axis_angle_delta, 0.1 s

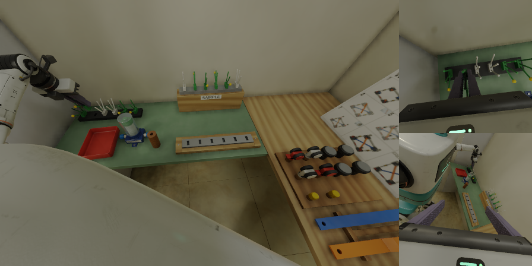R 268 -194 416, 17 80 -57, 92 8 39, 128. L 385 756 106, 37 22 -90, 50 -87 0, 13. Base. Head 24 51. Camera 139 31 529, 57 25 -78, 41 -91 0

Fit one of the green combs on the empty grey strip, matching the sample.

right position: 0.0 0.0 0.0
left position: 0.0 -3.8 3.3; rotation: 0.00 0.00 -1.00 4.5; gripper: 0.0
base: 0.0 0.0 0.0
